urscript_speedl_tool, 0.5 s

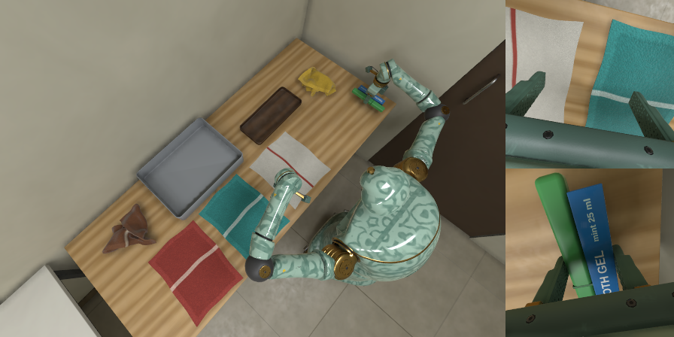R 585 1130 785, 1 100 0, 69 -1 73, 55. L 99 1018 236, 0 100 0, -70 0 -72, 110. Base. Camera 1180, -2 94 33, 100 2 0

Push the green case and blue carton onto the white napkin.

speedl(in_tool([0.015, -0.176, -0.018, -0.01, 0.01, -0.55]), a=5) # right
rq_move(132) # right
speedl(in_tool([0.000, 0.000, 0.000, 0.00, 0.00, 0.00]), a=5) # left
rq_move(0) # left
set_base([0.000, 0.000, 0.000])
